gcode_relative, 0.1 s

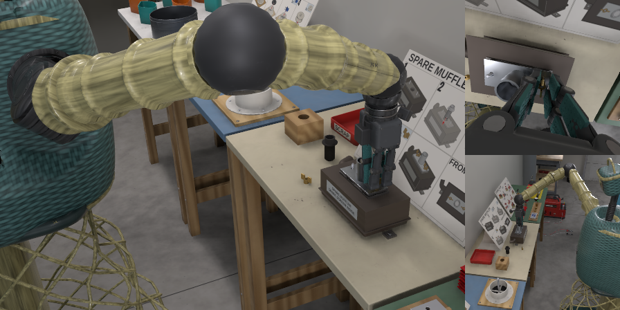R 671 -423 114, 0 0 -100, -8 -100 0, 17. Base. Camera 44 -1318 812, 28 82 -50, 93 -37 -7

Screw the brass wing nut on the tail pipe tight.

G91 G1 X-0.4 Y-0.1 Z0.7 A0.0 B0.2 C-11.1 S0.0
